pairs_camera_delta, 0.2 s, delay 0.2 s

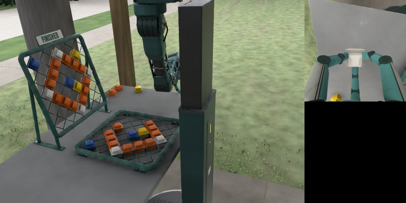R 199 -63 1753, 7 90 43, -74 34 -58, 35, tips 0 -27 152, 24 14 152, -21 12 151. Base. Camera 803, -7 -90 -43

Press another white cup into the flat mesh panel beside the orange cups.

position x=-60 y=+7 z=-40 rotation rx=-0.7 ry=-4.6 rz=-2.0 grip=-14 thumb thumb_x=+0 thumb_y=+19 thumb_z=-9 index index_x=-25 index_y=-14 index_z=-14 middle middle_x=+20 middle_y=-11 middle_z=-11 | base forward=+0 left=+0 turn_left=+0.0
